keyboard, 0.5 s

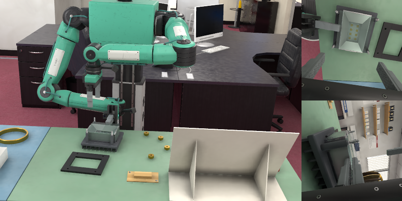R -165 731 1615, -14 -2 -99, 0 -100 2, 4. L -221 598 1563, 0 100 0, -13 0 -99, 110. Base. Camera 805, 1 35 93, 100 -4 0

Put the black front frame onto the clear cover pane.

R> w1 z26
